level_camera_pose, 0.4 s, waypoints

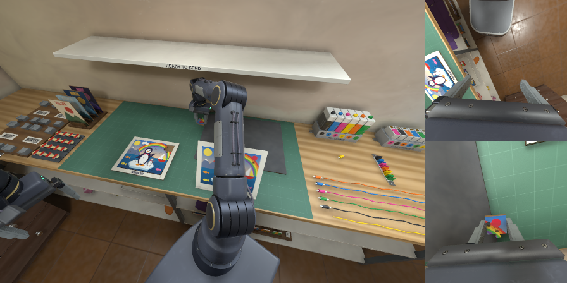R -66 611 691, 0 100 0, -96 0 28, 44. L -425 434 129, 0 100 0, -60 0 -80, 110. Base. Head -53 49. Camera 674, 0 75 66, 100 0 0
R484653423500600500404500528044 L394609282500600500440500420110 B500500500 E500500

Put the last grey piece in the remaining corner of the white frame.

R475653414500600499407500462035
